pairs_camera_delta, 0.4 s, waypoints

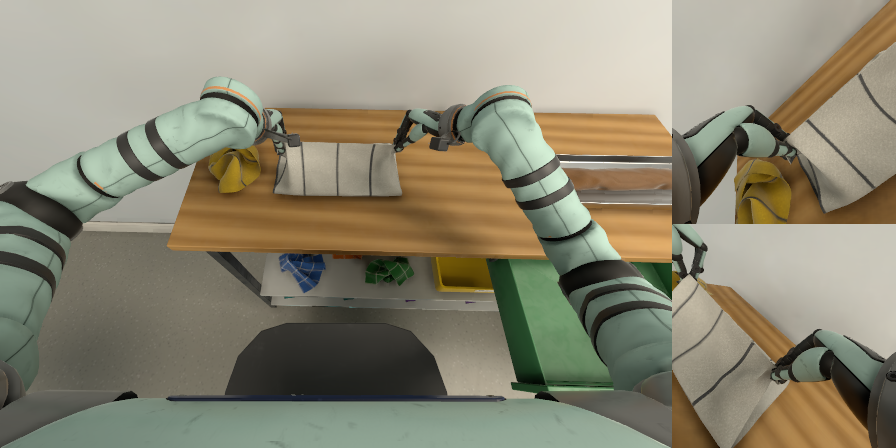R 132 -165 552, -37 41 83, -32 -90 30, 0, tips 13 36 105, 17 44 106, 3 38 105. L -114 -161 549, 8 42 91, -2 91 -42, 0, tips 13 -37 105, 20 -43 106, 3 -37 105. Base. Head 0 55. Camera 1354, 0 -47 -88

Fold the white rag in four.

R: position x=+0 y=-23 z=+39 rotation rx=-5.1 ry=+1.8 rz=-0.5 grip=+1 thumb thumb_x=+1 thumb_y=+23 thumb_z=-10 index index_x=-1 index_y=-18 index_z=-8 middle middle_x=+2 middle_y=-5 middle_z=-3 | L: position x=-1 y=-20 z=+39 rotation rx=-6.8 ry=+0.0 rz=+0.1 thumb thumb_x=+3 thumb_y=-24 thumb_z=-10 index index_x=-4 index_y=+15 index_z=-7 middle middle_x=+1 middle_y=+6 middle_z=-4 | base forward=+0 left=+0 turn_left=+0.0 | head pan=-0.1 tilt=+0.0
